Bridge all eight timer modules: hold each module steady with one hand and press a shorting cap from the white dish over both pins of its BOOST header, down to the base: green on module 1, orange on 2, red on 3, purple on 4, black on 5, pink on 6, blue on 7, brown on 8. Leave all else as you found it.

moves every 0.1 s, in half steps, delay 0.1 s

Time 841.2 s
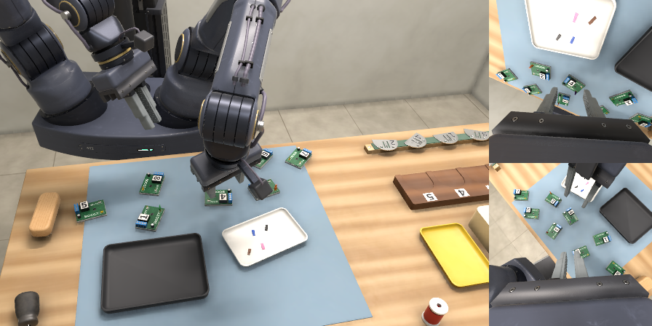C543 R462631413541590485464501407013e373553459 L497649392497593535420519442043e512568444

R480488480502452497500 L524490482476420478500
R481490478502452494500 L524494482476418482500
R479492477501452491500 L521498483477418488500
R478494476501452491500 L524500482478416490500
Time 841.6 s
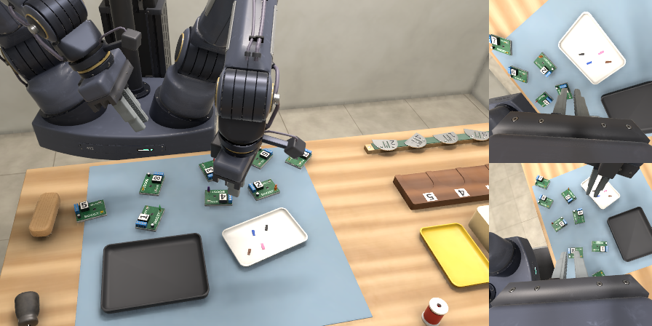C543 R457628408546589504503503400013e368558448 L504647387497599515479514403013e510562453

R478498476500452488500 L524502482477416495500
R480500475500450486500 L523506484477418499500e504490527
R480500475500450481500 L523510484477418502500e505492525
R479500474500450478500 L524512485478418505500
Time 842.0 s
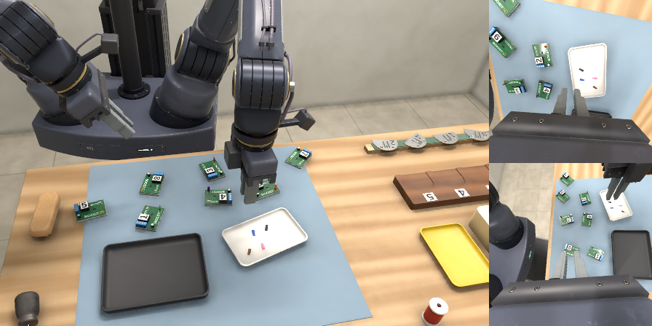C543 R453628402549584523540502408013e365566437 L509649383496600495542497409013e510560458

R478502471499450476500 L521516485477418509500
R478504471498448470500 L521520485476416515500
R478506471497446467500 L520526487478420519500
R478508471495448463500 L517530489481428519500
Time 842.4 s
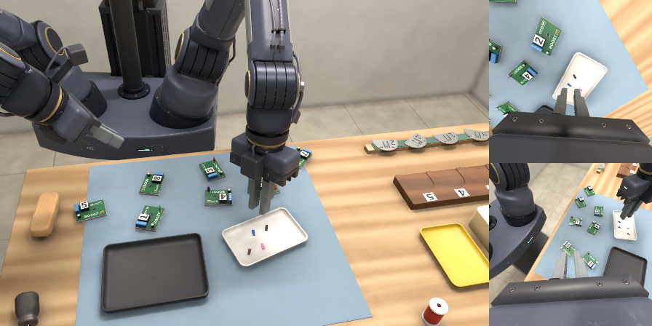C543 R448629395552574542571490430013e363578425 L514653379496597476587492452013e510558461

R480510475496454462500 L512532493484440518500
R485508483498466470500 L507526497487458513500
R493504493499478480500 L504516500493478507500
R497500498499490490500 L501508503496492502500
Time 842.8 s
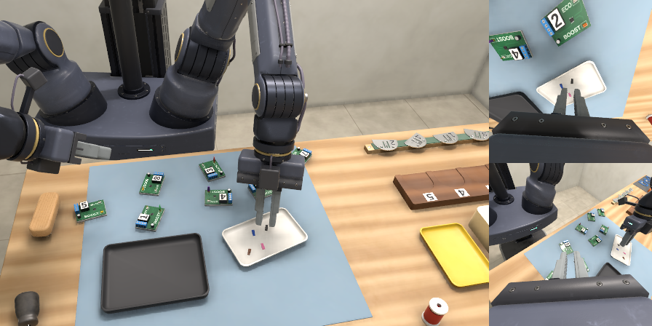C543 R445630390554563556583471453013e362587417 L516659377497594465599499488013e510558461

hold
L499498502500500500500
R501500503500500500500
hold
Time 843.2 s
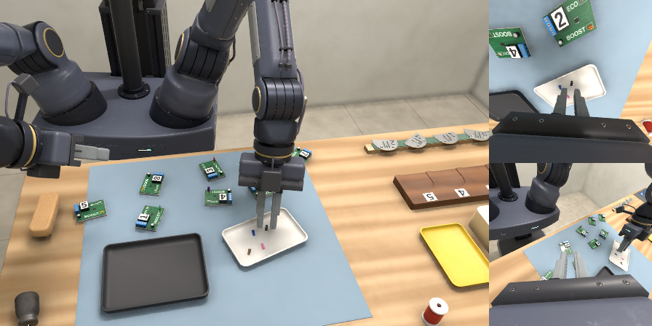C543 R444631390554561558584467457013e362589416 L517660377497593464600500492013e510558461

hold
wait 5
L499510502500504500500
L501520503500506500487
L501518503
